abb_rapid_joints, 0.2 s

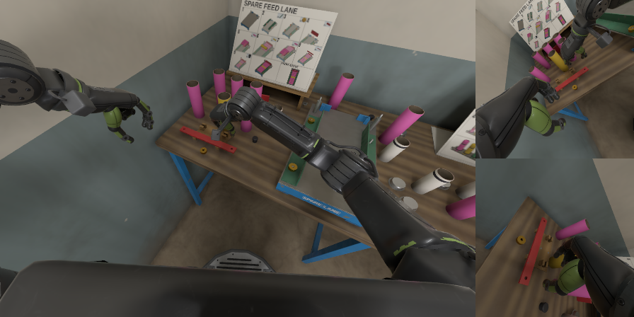R joints 59 7 -61 85 36 -71 6, 550 75 143, 23 -13 -97, 59 81 3, 32, tips 15 14 125, 15 79 125, 6 44 74, -10 40 66, -21 39 60. L joints 82 82 -65 130 85 -71 26, 392 272 289, -1 0 -100, -91 42 1, 40, tips 15 -19 124, 24 -74 125, 6 -74 125, -10 -40 66, -21 -39 59. Torso joints 473. Base. Head 3 55. Camera 96 6 611, 57 3 -82, 5 -100 0
T_ROB_R: MoveAbsJ [58.7,7.2,-61.4,85.2,35.7,-71.2,5.7], vmax, fine, tool0;
T_ROB_R: g_MoveTo 32.4;
T_ROB_R: Set_thumb [14.8,14.3,124.6];
T_ROB_R: Set_index [15.0,79.4,125.2];
T_ROB_R: Set_middle [5.8,44.0,73.9];
T_ROB_R: Set_ring [-9.9,40.1,65.9];
T_ROB_R: Set_little [-21.4,39.4,59.6];
T_ROB_L: MoveAbsJ [82.5,81.5,-64.8,130.3,85.4,-71.1,25.9], vmax, fine, tool0;
T_ROB_L: g_MoveTo 40.5;
T_ROB_L: Set_thumb [15.2,-18.8,124.3];
T_ROB_L: Set_index [23.7,-74.0,125.5];
T_ROB_L: Set_middle [5.9,-74.5,124.9];
T_ROB_L: Set_ring [-9.6,-40.3,65.9];
T_ROB_L: Set_little [-21.5,-39.0,59.4];
Set_torso [472.9];
Set_base [0.0,0.0,0.0];
Set_head [2.9,54.9];

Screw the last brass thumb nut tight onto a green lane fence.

T_ROB_R: MoveAbsJ [59.7,1.3,-63.9,77.3,38.2,-65.4,-2.8], vmax, fine, tool0;
T_ROB_R: Set_thumb [14.8,14.2,124.6];
T_ROB_R: Set_index [15.0,78.7,125.2];
T_ROB_R: Set_middle [5.8,44.0,73.8];
T_ROB_R: Set_ring [-10.0,40.8,65.8];
T_ROB_R: Set_little [-21.2,39.3,59.6];
T_ROB_L: g_MoveTo 40.3;
T_ROB_L: Set_thumb [15.1,-18.4,124.3];
T_ROB_L: Set_middle [5.9,-74.4,125.0];
T_ROB_L: Set_ring [-9.6,-40.3,66.0];
T_ROB_L: Set_little [-21.3,-39.0,59.4];
